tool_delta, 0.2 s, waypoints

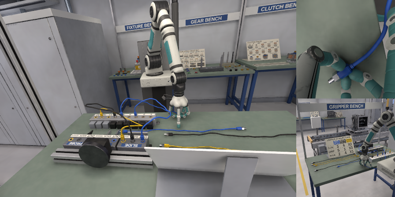R 144 467 718, 0 100 0, 100 0 9, 11, tips 0 -14 133, 99 -32 140, 7 11 132, -7 11 132, -98 -32 140. Base. Camera 473, -4 41 91, 99 11 0

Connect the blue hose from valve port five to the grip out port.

R500500489499501504489t500511492i496501502m495491492r505491493l507502504
